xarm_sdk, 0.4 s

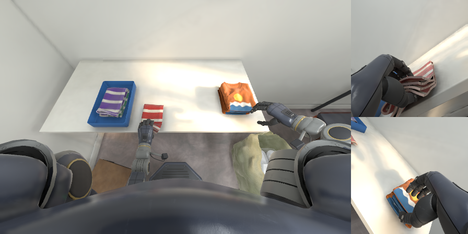R 358 -388 176, 32 19 -93, 81 46 38, 45, tips 15 17 124, 21 77 126, 4 76 125, -12 76 122, -28 79 109. L 368 135 39, 70 0 -71, -71 0 -70, 27, tips 15 -25 124, 21 -69 125, 4 -67 125, -12 -67 122, -28 -71 109. Base. Head 0 62. Camera 95 -2 666, 47 0 -88, 0 -100 0
right.set_servo_cartesian([357.6, -388.2, 175.5, 157.9, -0.5, 119.7])
right.set_gripper_position(395)
right.move_thumb(14.9, 17.0, 124.5)
right.move_index(21.1, 76.8, 125.7)
right.move_middle(3.7, 76.5, 125.4)
right.move_ring(-12.4, 76.3, 121.6)
right.move_little(-27.6, 78.9, 109.2)
left.set_servo_cartesian([368.2, 135.1, 38.8, -135.6, 0.3, -89.9])
left.set_gripper_position(243)
left.move_thumb(15.0, -25.4, 124.4)
left.move_index(20.6, -69.1, 125.1)
left.move_middle(4.2, -66.6, 125.2)
left.move_ring(-12.3, -67.2, 121.8)
left.move_little(-27.5, -71.4, 109.3)
base.move(0.0, 0.0, 0.0)
head.move(-0.1, 61.9)

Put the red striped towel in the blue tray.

right.move_thumb(14.9, 16.7, 124.8)
right.move_index(21.1, 76.8, 125.9)
right.move_middle(3.9, 75.7, 125.1)
right.move_ring(-12.4, 76.5, 121.6)
right.move_little(-27.6, 78.1, 109.3)
left.set_servo_cartesian([367.1, 135.2, 34.8, -137.4, 0.0, -89.9])
left.set_gripper_position(119)
left.move_thumb(15.0, -32.8, 124.5)
left.move_index(20.6, -62.5, 125.1)
left.move_middle(4.2, -58.3, 125.2)
left.move_ring(-12.2, -58.0, 121.8)
left.move_little(-27.6, -62.9, 109.4)
